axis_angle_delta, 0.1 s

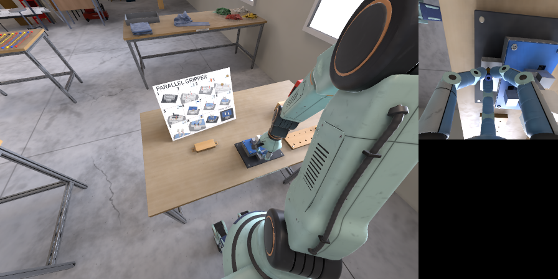R 283 -178 55, 0 0 -100, 91 -42 0, 8, tips 0 -12 146, 11 6 146, -11 6 146. Base. Camera 41 187 658, 55 -19 -81, -32 -95 0

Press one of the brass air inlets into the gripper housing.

position: 0.0 0.0 -0.5; gripper: 0.0; thumb: 0.0 1.1 -0.6; index: -1.4 -0.8 -0.8; middle: 1.3 -1.0 -0.9
base: 0.0 0.0 0.0
